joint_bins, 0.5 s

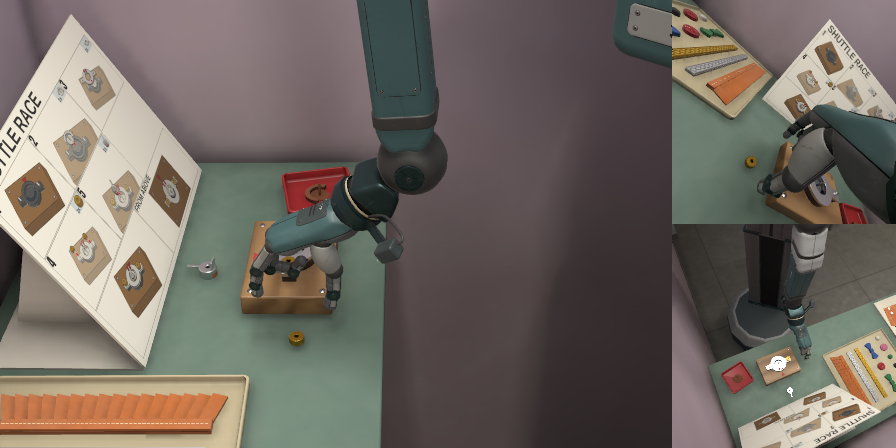R joints -32 88 98 -51 0, 458 270 64, 11 7 -99, 84 53 13, 49, tips 15 3 125, 15 91 126, 6 43 74. Torso joints 937. Base. Camera -212 913 861, 54 -59 -60, -75 -65 -4

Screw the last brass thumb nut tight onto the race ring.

127 130 125 132 129 57 128 141 128 128 111 128 128 128 128 128 128 128 128
